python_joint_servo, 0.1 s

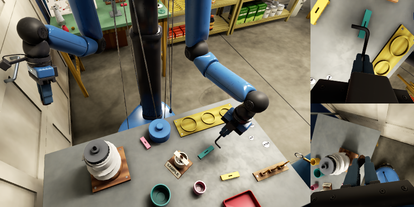R joints 14 -7 143 0 -111 -155, 404 -298 1134, 42 -10 -90, -60 -78 -19, 15. L joints 34 2 93 10 -102 -76, 386 376 907, 0 -21 -98, -69 -71 15, 6. Torso joints 832. Base. Camera 779 124 1620, -60 -6 -80, -6 100 -3
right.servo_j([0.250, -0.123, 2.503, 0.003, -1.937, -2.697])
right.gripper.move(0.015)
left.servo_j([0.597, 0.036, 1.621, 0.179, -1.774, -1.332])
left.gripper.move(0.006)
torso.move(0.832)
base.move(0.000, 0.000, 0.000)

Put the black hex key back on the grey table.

right.gripper.move(0.010)
left.servo_j([0.637, 0.048, 1.498, 0.065, -1.589, -1.470])
left.gripper.move(0.000)
